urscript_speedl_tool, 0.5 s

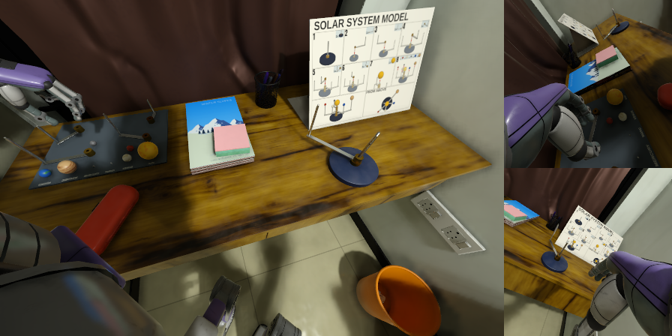R 431 217 2, -2 97 26, -9 -26 96, 96, tips 15 -12 123, 21 106 124, 4 106 125, -13 107 122. L -449 270 338, 1 100 -1, -88 0 -48, 34, tips 15 -22 124, 23 -71 126, 7 -71 125, -10 -40 66. Base. Head 30 55. Camera 417, 0 82 57, 100 0 0

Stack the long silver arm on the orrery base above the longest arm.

speedl(in_tool([0.000, 0.000, 0.000, 0.00, 0.00, 0.00]), a=5) # right
rq_move(0) # right
set_thumb([0.000, 0.000, 0.000]) # right
set_index([0.000, 0.000, 0.000]) # right
set_middle([0.000, 0.000, 0.000]) # right
set_ring([0.000, 0.000, 0.000]) # right
speedl(in_tool([-0.037, 0.056, 0.142, 0.01, -0.01, -0.10]), a=5) # left
rq_move(166) # left
set_thumb([0.000, 0.000, 0.000]) # left
set_index([0.000, 0.000, 0.000]) # left
set_middle([0.000, 0.000, 0.000]) # left
set_ring([0.000, 0.000, 0.000]) # left
set_base([0.000, 0.000, 0.000])
set_head([0.00, 0.00])
